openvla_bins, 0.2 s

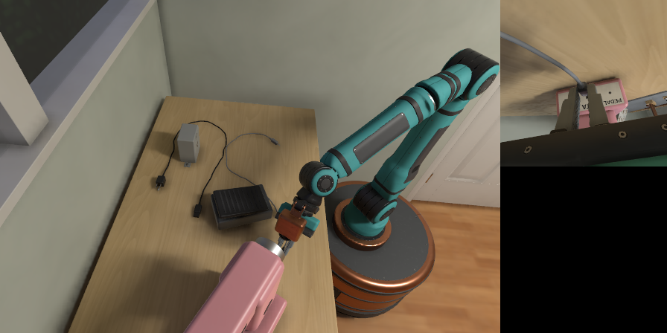R 91 234 884, -42 90 14, 84 44 -32, 13. Base. Camera 879, 6 -66 -75

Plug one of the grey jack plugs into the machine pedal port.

128 129 128 127 127 128 1 128 128 128
